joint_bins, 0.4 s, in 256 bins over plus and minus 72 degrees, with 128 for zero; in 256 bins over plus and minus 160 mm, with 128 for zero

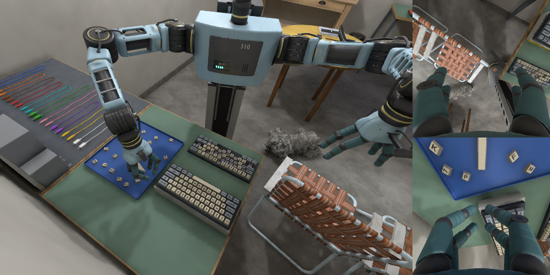R joints 99 56 -111 94 -81 61 74, 536 -246 101, 16 21 -96, -78 62 1, 13, tips 18 -15 131, 19 14 131, -19 14 131, -19 -15 131. L joints 119 58 -103 86 -75 103 -62, 496 340 299, 0 0 -100, 0 -100 0, 112, tips 19 66 131, 19 -66 131, -19 -66 131, -19 66 131. Torso joints 700. Base. Camera 834 -35 688, -64 -4 -77, -13 99 6

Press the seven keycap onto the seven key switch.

121 130 125 114 121 120 156 30 128 128 128 128 128 128 128 128 128 128 128 128 128 128 128 128 128 128 128 255 128 128 128 128 128 128 128 128 128 128 128 128 128 128 128 128
